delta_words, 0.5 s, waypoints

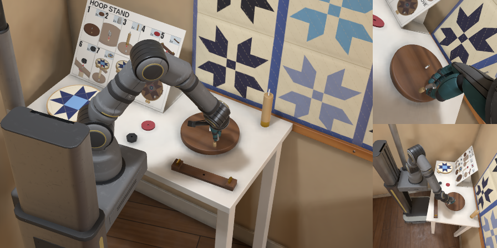R 114 1357 1478, 1 100 0, 20 0 98, 10, tips 13 29 104, 20 52 105, 5 52 105. Base. Camera 1425, 1 66 75, 100 -1 0

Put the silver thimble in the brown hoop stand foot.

R left 4 down 3 near 1 tipaway 0 close 10t501509497i499495499m500495498 B500500500
